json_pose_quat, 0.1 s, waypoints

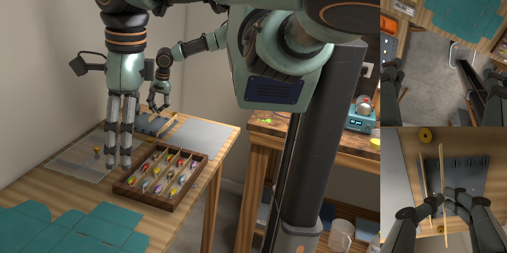R 356 -565 94, 11 -4 -99, 93 -34 11, 0, tips 0 -7 145, 12 7 146, -12 7 146. L 314 319 462, 0 1 -100, 0 -100 -1, 126, tips 0 75 145, 12 -74 147, -12 -74 147. Base. Camera 212 846 763, 0 -89 -46, -100 -3 7
{"right": {"position": [0.356, -0.565, 0.094], "rotation": [0.046, 0.819, 0.571, 0.034], "gripper": 0.000, "thumb": [0.000, -0.007, 0.145], "index": [0.012, 0.007, 0.146], "middle": [-0.012, 0.007, 0.146]}, "left": {"position": [0.314, 0.319, 0.462], "rotation": [0.003, -1.000, 0.000, 0.001], "gripper": 0.126, "thumb": [0.000, 0.075, 0.145], "index": [0.012, -0.074, 0.147], "middle": [-0.012, -0.074, 0.147]}, "base": [0.000, 0.000, 0.000]}

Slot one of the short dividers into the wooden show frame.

{"right": {"position": [0.356, -0.561, 0.096], "rotation": [0.048, 0.817, 0.573, 0.032], "thumb": [0.000, 0.016, 0.130], "index": [0.012, -0.012, 0.136], "middle": [-0.012, -0.012, 0.137]}, "left": {"position": [0.316, 0.323, 0.461], "rotation": [0.000, -1.000, 0.000, 0.001]}, "base": [0.001, 0.060, -0.002]}
